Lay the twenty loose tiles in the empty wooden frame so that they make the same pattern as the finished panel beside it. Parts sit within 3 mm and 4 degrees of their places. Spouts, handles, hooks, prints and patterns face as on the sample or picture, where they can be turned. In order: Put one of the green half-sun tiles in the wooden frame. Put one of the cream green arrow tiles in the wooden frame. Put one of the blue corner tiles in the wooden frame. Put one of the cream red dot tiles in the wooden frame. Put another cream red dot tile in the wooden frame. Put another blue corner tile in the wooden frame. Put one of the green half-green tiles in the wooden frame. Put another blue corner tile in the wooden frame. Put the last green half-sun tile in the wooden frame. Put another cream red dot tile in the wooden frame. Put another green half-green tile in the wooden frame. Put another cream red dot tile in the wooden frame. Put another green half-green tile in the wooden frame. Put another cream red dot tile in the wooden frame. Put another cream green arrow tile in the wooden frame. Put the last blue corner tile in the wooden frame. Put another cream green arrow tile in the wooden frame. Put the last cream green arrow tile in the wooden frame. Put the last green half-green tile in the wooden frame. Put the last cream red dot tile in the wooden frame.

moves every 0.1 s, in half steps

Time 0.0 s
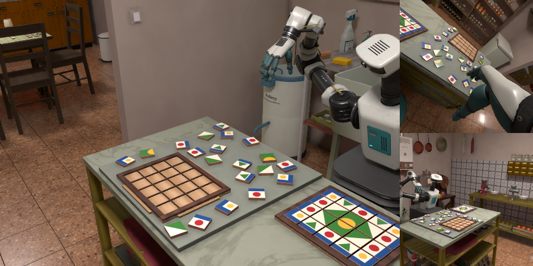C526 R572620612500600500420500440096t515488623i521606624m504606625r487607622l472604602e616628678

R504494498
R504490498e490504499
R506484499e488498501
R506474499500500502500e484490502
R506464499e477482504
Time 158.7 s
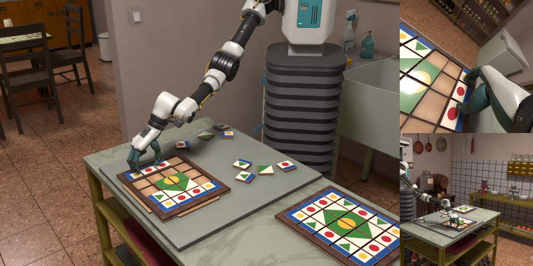C526 R449673540500600500417500444059t515509624i524583626m506582625r490541557l478541552e520610615

Ri500502499r500499506l501499503
R504488502i500498500
R504474502r500500505l500500502
R505462507500498500500i500498500r500500502
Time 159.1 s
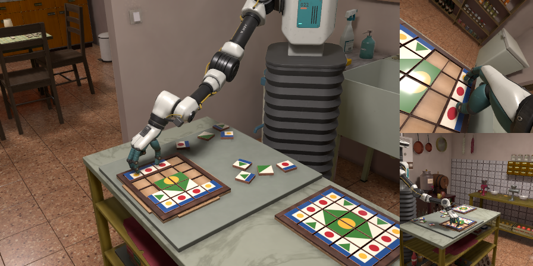C526 R449672540500600500417500444061t515509624i524586625m506584625r490540564l479539556e520611616

R509458513500496500500r500500502l500500502
R519466526500494500500i500499500l500500502
R530480539500490500500
R544492555500488500500
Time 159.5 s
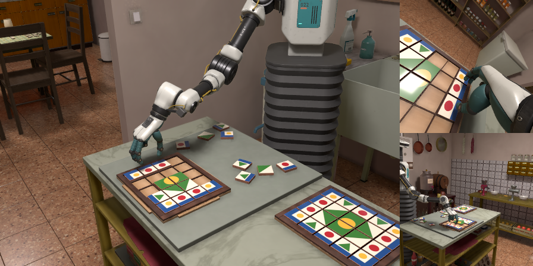C526 R452666544500600500420500440060t515509624i524585625m506584625r490540566l478539559e519617625

R553496566500490500500
R560496577500490500500
R564496581500488498500
R565496584500488498500
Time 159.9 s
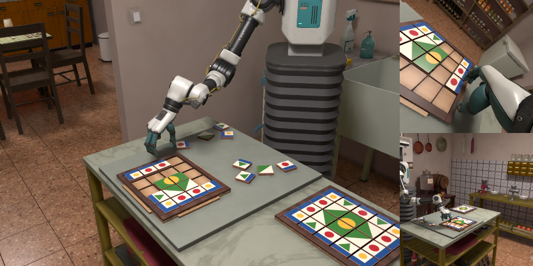C526 R461666556499600500424499435060t515509624i524584625m506584625r490540566l478539559e519626646

R567496586500490498500
R567498586500490500500
R567498586500488500500
R567498586500488498500
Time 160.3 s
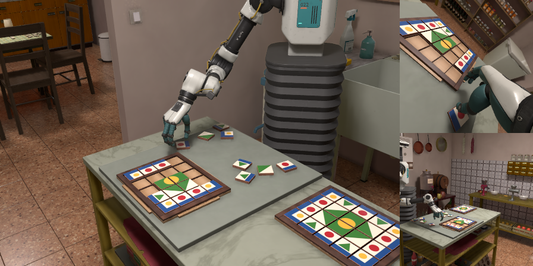C526 R474666573499600500429499429060t515509624i524584625m506584625r490540566l478539559e517627670

R565498584502490498500
R564498579502490498500
R560498575500490500500
R555502568500488500500
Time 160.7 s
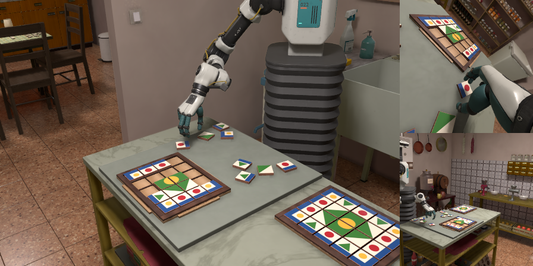C526 R489666592499600500435500424060t515509624i524584625m506584625r490540566l478539559e514620691

R548510560500488498500
R539516549500490498500
R532520538500490498500
R525520527500492500500
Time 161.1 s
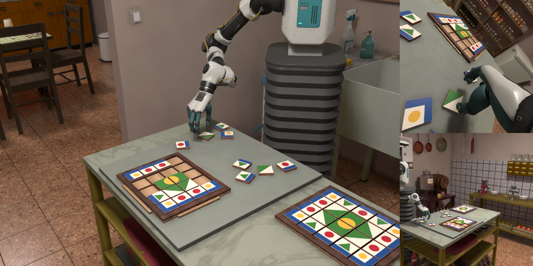C526 R497669603500600500441500419060t515509624i524584625m506584625r490540566l478539559e514612703

R520518518502494500500
R515516514502496500500
R509510507
R506506503500498500500
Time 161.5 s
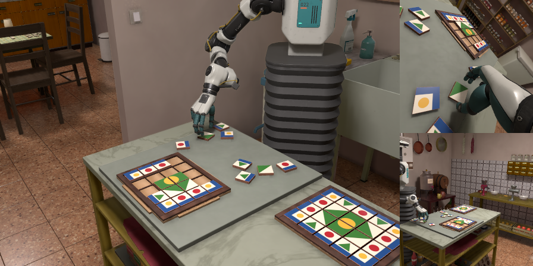C526 R500672606500600500444500417060t515509624i524584625m506584625r490540566l478539559e517613707

hold
R502500498
hold
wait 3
R501500494
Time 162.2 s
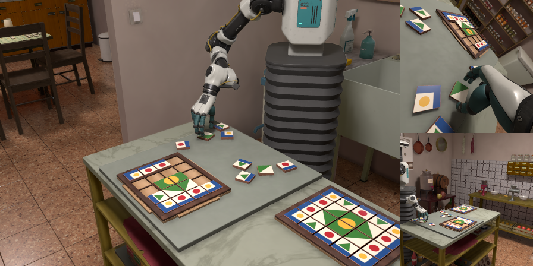C526 R500673607500600500444500417060t515509624i524584625m506584625r490540566l478539559e518613707

hold
R501500494
hold
hold
hold
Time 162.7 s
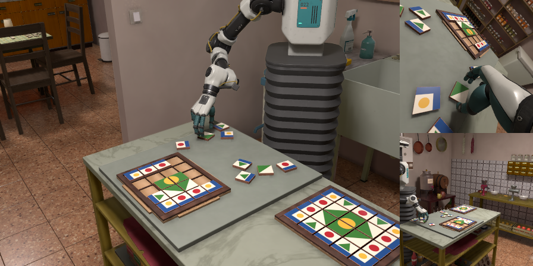C526 R500673606500600500444500417060t515509624i524584625m506584625r490540566l478539559e518614706

R502504498
R502512498
R502518496
R502520496
